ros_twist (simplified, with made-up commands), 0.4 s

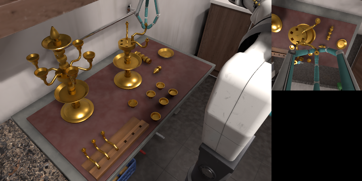R 588 -330 316, 3 2 -100, -24 -97 -2, 9, tips 0 -12 198, 10 5 198, -8 4 197. Base. Camera -21 363 791, 50 -51 -70, -71 -70 1

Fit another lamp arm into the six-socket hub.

twist: {linear: {x: 0.000, y: 0.005, z: -0.008}, angular: {x: 0.00, y: 0.00, z: 0.00}}
gripper: {position: 0.015}
thumb: {thumb_x: 0.000, thumb_y: 0.000, thumb_z: 0.000}
index: {index_x: 0.000, index_y: 0.000, index_z: 0.000}
middle: {middle_x: 0.000, middle_y: 0.000, middle_z: 0.000}
cmd_vel: {linear: {x: 0.000, y: 0.000}, angular: {z: 0.000}}
